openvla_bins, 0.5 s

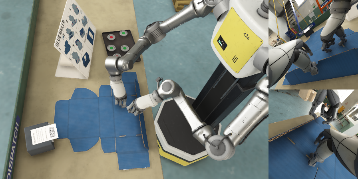R -77 65 1304, -11 55 82, 31 81 -50, 22, tips 16 28 120, 17 84 121, 7 47 79, -11 44 70. L 10 112 1212, -27 56 78, 90 -15 42, 15, tips 17 -33 118, 17 -81 123, 6 -47 80, -11 -43 72. Base. Camera 1141, 11 -53 -84

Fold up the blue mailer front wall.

128 129 128 128 128 128 63 128 128 128 128 128 128 128 128 128 128 128 128 175 116 114 119 163 178 99 126 133 129 128 128 128 128 128 128 128 128 128 128 128 128
